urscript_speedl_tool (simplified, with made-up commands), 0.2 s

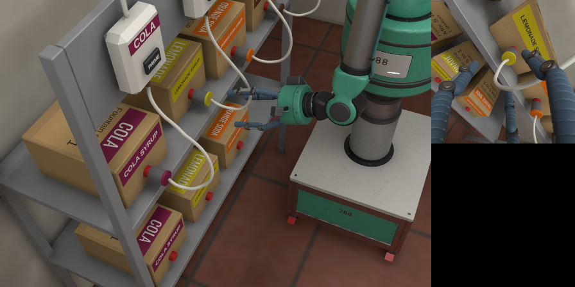R -5 968 958, -85 34 40, -39 -92 -4, 90. Camera 1933, -5 76 65, 100 7 0

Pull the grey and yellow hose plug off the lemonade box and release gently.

speedl(in_tool([-0.015, -0.007, 0.115, -0.51, -0.13, 0.08]), a=5)
rq_move(76)
